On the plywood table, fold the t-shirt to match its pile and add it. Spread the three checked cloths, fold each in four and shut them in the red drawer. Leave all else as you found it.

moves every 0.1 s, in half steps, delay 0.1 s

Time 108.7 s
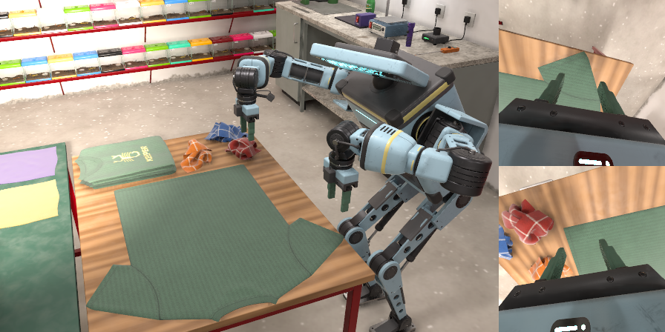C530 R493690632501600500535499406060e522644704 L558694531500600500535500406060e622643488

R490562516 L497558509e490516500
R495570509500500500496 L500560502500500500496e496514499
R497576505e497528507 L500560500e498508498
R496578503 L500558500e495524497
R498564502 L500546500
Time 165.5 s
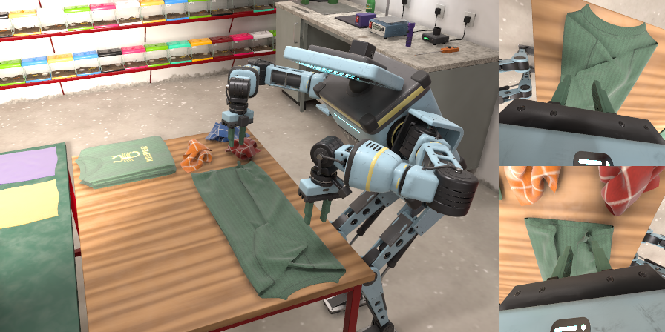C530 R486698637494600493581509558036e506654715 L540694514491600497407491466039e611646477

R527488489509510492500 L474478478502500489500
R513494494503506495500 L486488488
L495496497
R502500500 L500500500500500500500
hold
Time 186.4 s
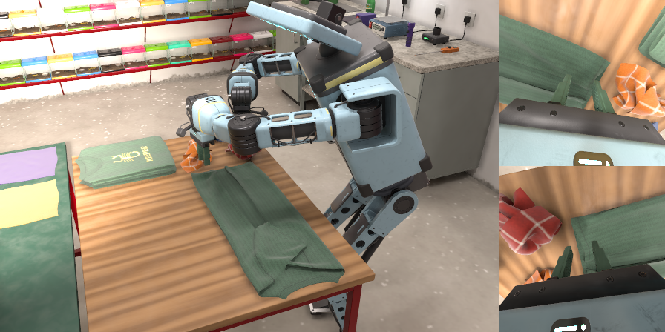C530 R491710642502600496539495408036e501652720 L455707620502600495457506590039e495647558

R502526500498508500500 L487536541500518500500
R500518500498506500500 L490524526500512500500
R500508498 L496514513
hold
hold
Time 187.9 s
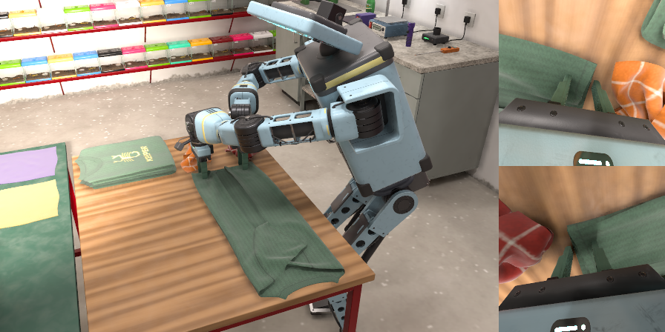C530 R491726642502600494535494406036e504660720 L452724627502600494465506594040e499654571

hold
hold
R502506498502500500496 L502504498500500500492
R501506496502500500489 L501504494502500500486
R501508496 L501504494
R502508498502500500490 L501506494502500502490
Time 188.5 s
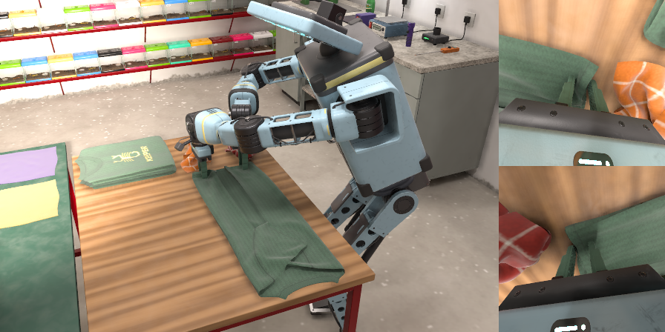C530 R491725641502600494535494406025e503660719 L452724626502600495465506594026e498655570

R501508496502500500490 L501506492502500502490
R501508496504500501495 L501506494502500500494
R501508496 L501506492
R501508496502500500494 L501506492500500500496
R503508493502502500494 L503506491
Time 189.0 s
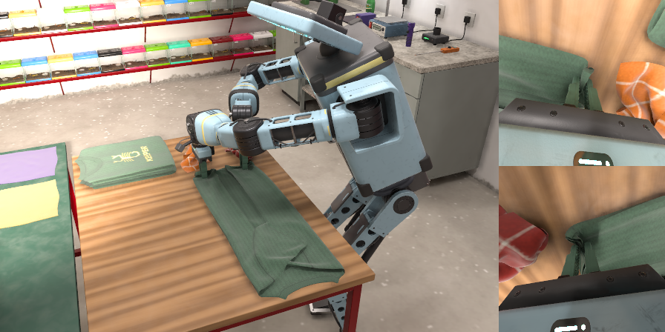C530 R492725639502600495535495407007e502661717 L453724624502600496465505594007e498655566

R503510493 L503506491502500502500
R503510493502500500500 L502506489
R503508493
R503508495502500500490 L501506494
hold
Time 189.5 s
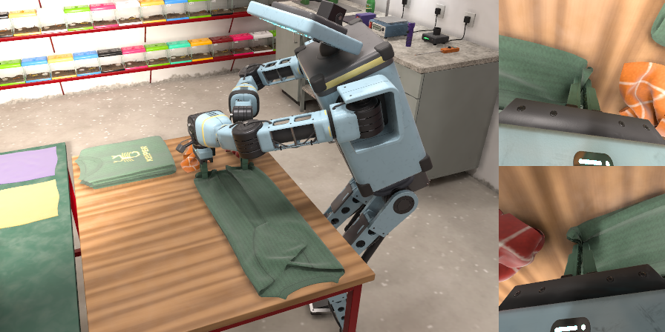C530 R492725638501600497534497406004e501661716 L454724623501600497466503594006e497655563

hold
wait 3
R503498495 L501496492502500500500
R506486489502500500500 L504484485
R509468478504500501500 L506466477504500501500
R511450470506500501500e474476464 L510450472504500501500
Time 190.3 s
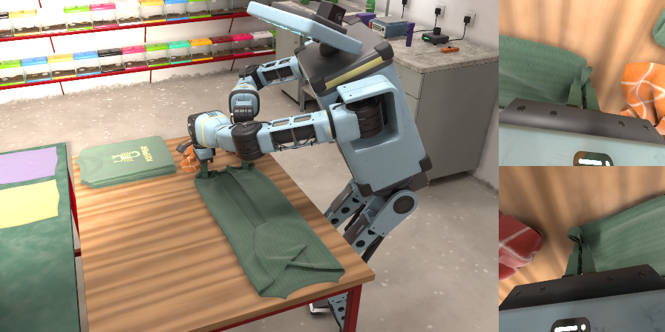C530 R493723636501600498534498406004e499660713 L454722621501600498466502594006e496654557

R514444463e471472458 L514444463
R517444459 L515444459502500500500
R519446454 L517446455e498470440
R518446450 L516446453e501468443
R518448450 L518450450e503472445
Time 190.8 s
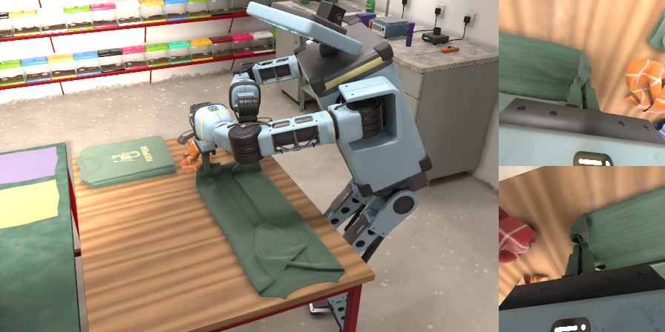C530 R497709626500600500534500406004e494655703 L458708612500600500466500594006e495648544

R520450450 L520450450
R520448450 L518448450
R518448450 L518448452
R518450452 L518448452
R520450452500498500500e488456443 L518448452
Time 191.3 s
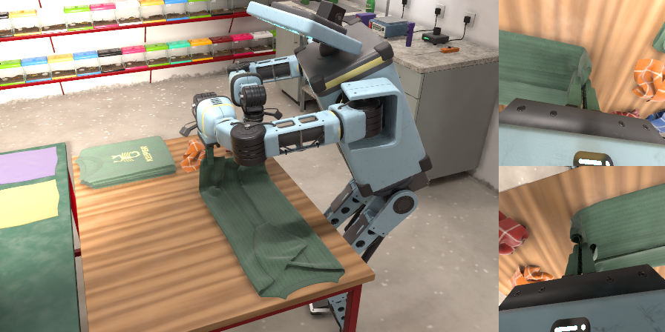C530 R502694611501600500534500406004e488648685 L463692597500600500466499594006e497639526

R520450450e489440445 L518450450
R520448450e495446444 L518450450
R520450450 L518452450
R520450448 L518450450
R520454448e505446444 L520454448
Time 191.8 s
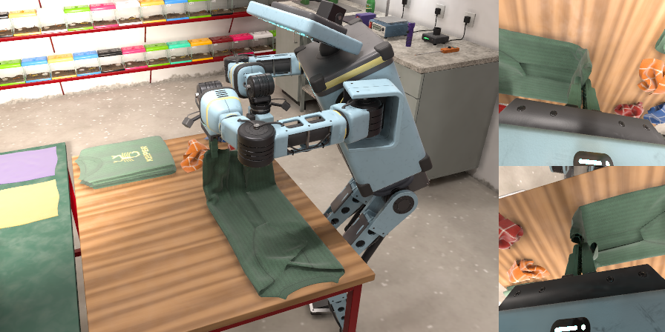C530 R507680598500600500535500406004e487635669 L468678583500600500466499594006e502633513

R522454448e508438448 L519452446
R522454448e511454447 L521454446
R521456446 L519456446
R519460446e518462448 L517460446
R520466450e521450454 L518466450e530480463
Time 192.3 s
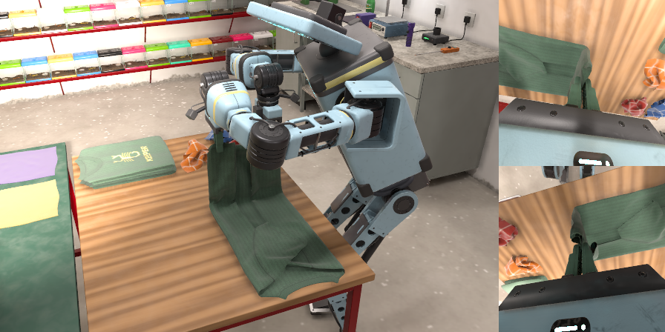C530 R513667583500600500535500406004e490622654 L473666569500600500466500594006e510628501

R516472461e518462463 L514472461e528468471
R510480474e512480476 L512482474e521472480
R504490489 L504490487e511480492
hold
hold
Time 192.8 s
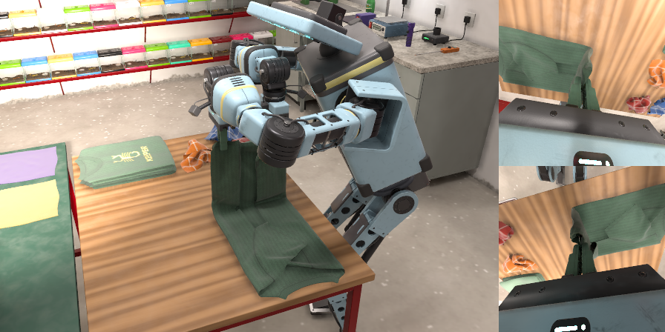C530 R515662575500600500535500406004e493616649 L476660561500600500466500594006e515622496

R500502500
hold
hold
hold
hold
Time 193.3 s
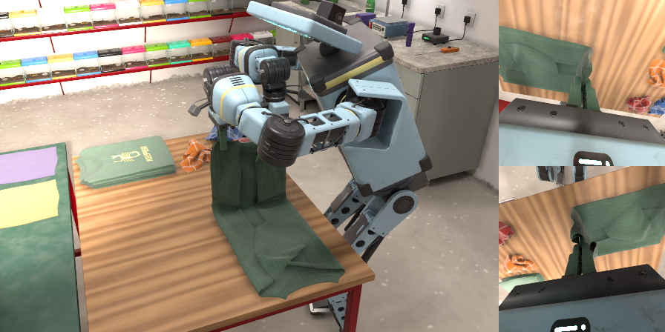C530 R515662575500600500535500406004e493616648 L476660561500600500466500594006e515622496

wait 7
B499502500
B497507500
B495515500
B493523500
B491528500
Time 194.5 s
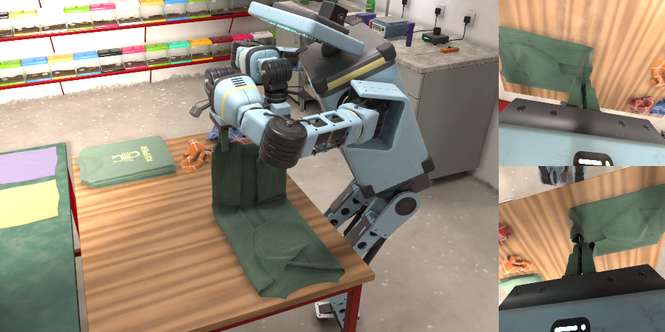C530 R518662570500600500535500406004e495616643 L478660556500600500466500594006e517622490

L501500496 B490530500
B490529500
B491526500
B493520500
B496511500
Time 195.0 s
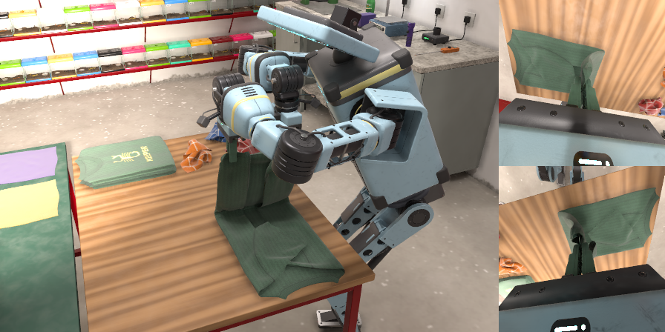C530 R524662555500600500535500406004e501616628 L485660540500600500466500594006e523622476

hold
hold
hold
hold
hold
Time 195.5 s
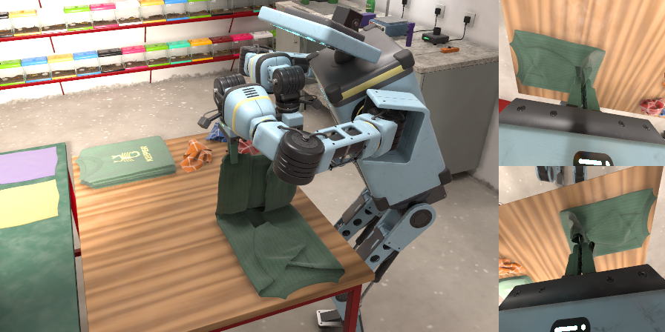C530 R524662555500600500535500406004e501616628 L485660540500600500466500594006e523622476

hold
hold
hold
hold
hold
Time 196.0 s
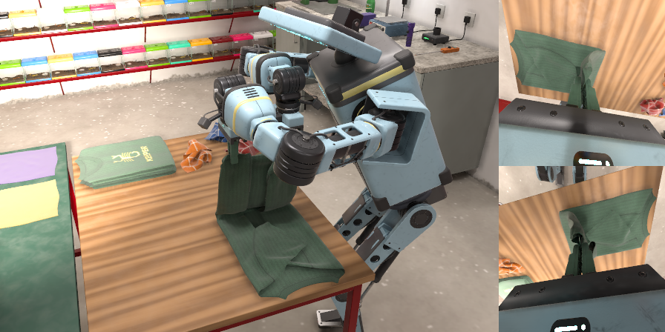C530 R524662555500600500535500406004e501616628 L485660540500600500466500594006e523622475

hold
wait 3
R500500502 L500500502
R499500504 L497500505 B499502500
R495500509 L495500509 B498504500
R494500511 L494500511 B497507500
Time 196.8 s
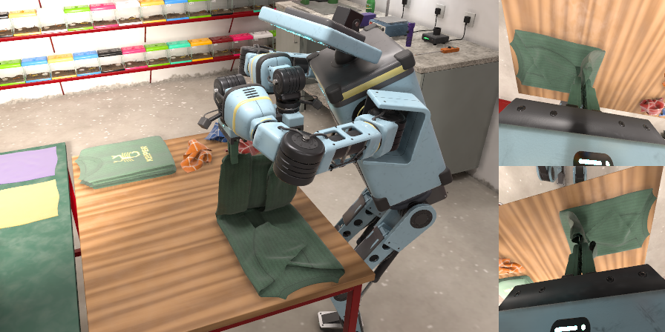C530 R524662555500600500535500406004e501616628 L484660541500600500466500594006e523622476

R492500515 L492500515 B496509500
R491500520 L491500518 B496511500
R489500522 L489500522 B495512500
R488500524 L486500525 B494513501
R486500527 L486500527 B494513501
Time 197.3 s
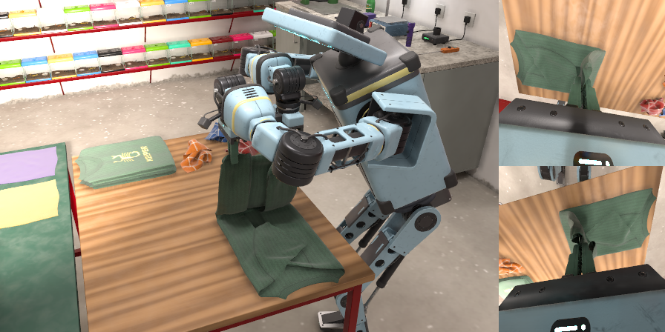C530 R524662555500600500535500406004e502617628 L485660540500600500466500594006e522622475

R488500526 L488500526 B494513500
R486500527 L486500527 B494514500
R486500525 L486500525 B494514500
R488500522 L488500522 B495513500
R489500520 L489500520 B495511500
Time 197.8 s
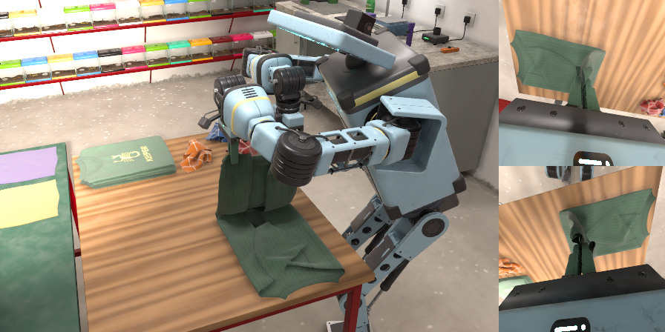C530 R524662554500600500535500406004e504618628 L485660540500600500466500594006e521622474

R491500520 L491500520 B496509500
R493500517 L493500517 B497508500
R494498511 L494500511 B498506500
R497500505 L495500505 B498504500
R499500504 L498500502
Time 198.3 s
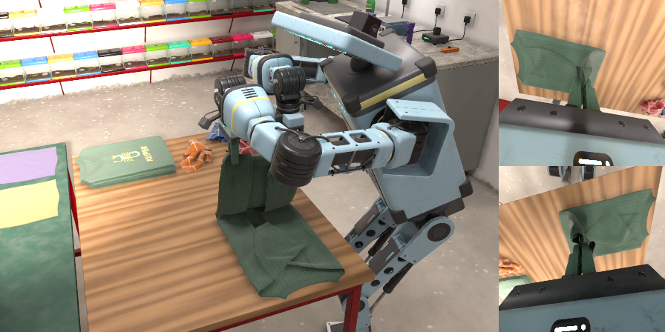C530 R524662554500600500535500406004e505618628 L485660539500600500466500594006e521622473

L501500504
R499500504 L499500504 B500501500
R497500505 L497500505 B499502500
R497500505 L496500503 B499503500
R499500506 L497500507 B498504500
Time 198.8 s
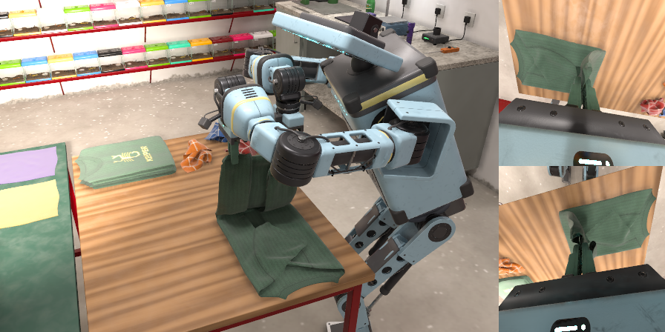C530 R524662554500600500535500406004e505619628 L485660540500600500466500594006e521622474

R497500509 L495500509e497490509 B498505500
R495500509 L496500511e496492511 B498505500
R494500511 L494498511 B497506501
R492500513 L492502512 B497507501
R494498513 L494498513 B497507500
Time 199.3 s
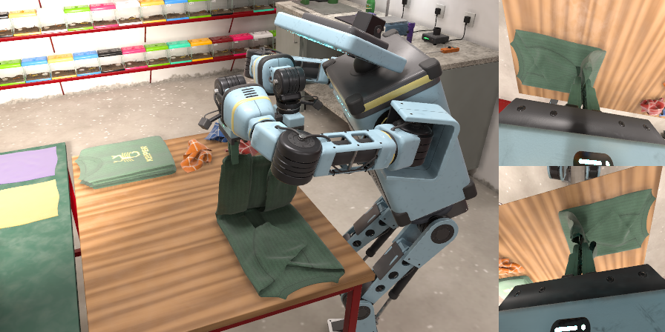C530 R524662554500600500535500406004e506619628 L485661540500600500466500594006e521621473

R492500513 L494498515 B497508500
R491500518 L491500518 B496508500
R493500517 L490500516 B496509500
R493500517 L491500518 B496509500
R491498518 L490500516 B496509500
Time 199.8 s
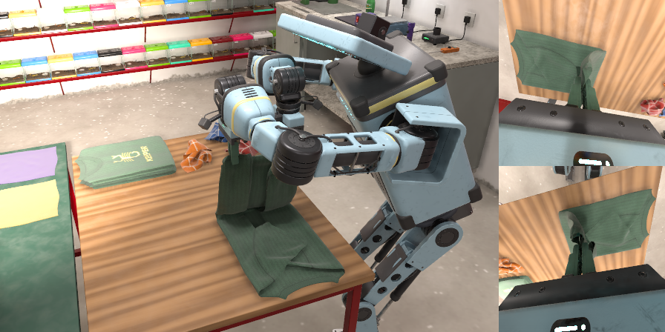C530 R524662554500600500535500406004e508619628 L485660540500600500466500594006e522621473

R491500518 L491500518 B496510500
R491500520 L491500520 B496510500
R491500518 L491500518 B496510500
R491500518 L491500518 B495510500
R489500518 L491500518 B495510500
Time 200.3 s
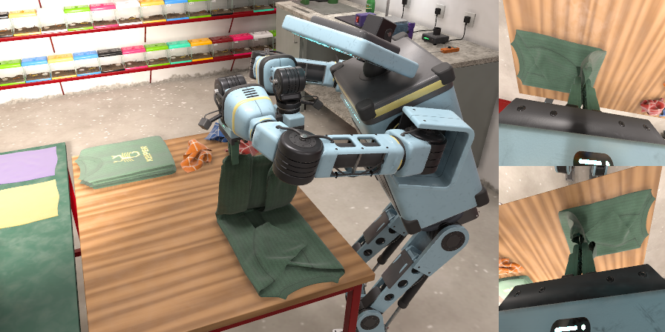C530 R524662554500600500535500406004e511620629 L485660539500600500466500594006e522620473

R491500518 L491500520 B496509500
R491500518 L491500518 B496509501
R491500520 L491500518 B496509501
R493500517 L490500516 B496509500
R492500515 L492500515 B497508500
